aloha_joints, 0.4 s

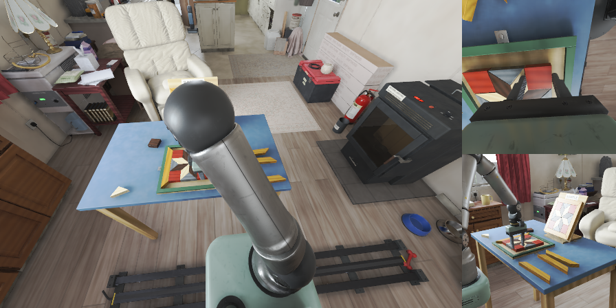R joints -50 32 -22 116 19 35 105, 427 235 42, 0 -1 -100, -100 0 0, 54. Torso joints 464. Base. Camera 8 142 689, 62 -6 -78, -10 -99 0
[-0.873, 0.558, -0.391, 2.032, 0.337, 0.614, 1.831, 0.49, 0.464, 0.000, 0.000, 0.000]

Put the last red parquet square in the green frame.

[-0.871, 0.561, -0.390, 2.029, 0.338, 0.614, 1.830, 0.62, 0.464, 0.000, 0.000, 0.000]
